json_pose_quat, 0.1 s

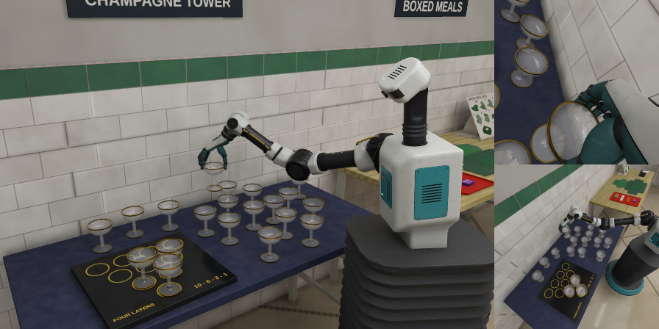R 612 -556 232, 0 0 -100, 99 -14 0, 79, tips 15 1 124, 21 95 126, 4 95 125, -12 91 122, -28 91 109. Base. Camera 558 1113 825, -5 -94 -33, -100 5 0
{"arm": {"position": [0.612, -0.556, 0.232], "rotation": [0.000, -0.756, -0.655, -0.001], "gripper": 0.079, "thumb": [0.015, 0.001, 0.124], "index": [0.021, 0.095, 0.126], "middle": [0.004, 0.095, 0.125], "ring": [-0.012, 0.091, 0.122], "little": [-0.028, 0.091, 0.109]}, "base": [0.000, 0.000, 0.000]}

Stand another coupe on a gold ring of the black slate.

{"arm": {"rotation": [0.000, -0.756, -0.654, 0.000], "gripper": 0.064, "thumb": [0.015, 0.015, 0.125], "index": [0.020, 0.086, 0.126], "middle": [0.004, 0.089, 0.125], "ring": [-0.012, 0.090, 0.122]}, "base": [0.025, 0.023, 0.110]}
